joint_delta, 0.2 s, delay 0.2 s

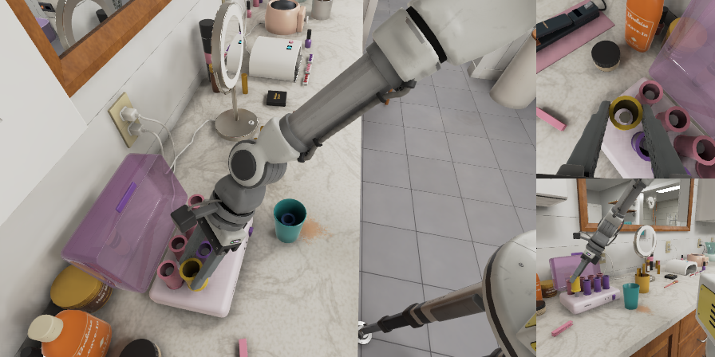R joints -26 59 24 84 25 20 102, 440 514 993, -1 58 -81, 100 0 0, 39. Torso joints 442. Camera 223 501 1484, 51 -34 -79, -54 -84 1

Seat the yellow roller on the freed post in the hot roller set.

R504536508490501478480462
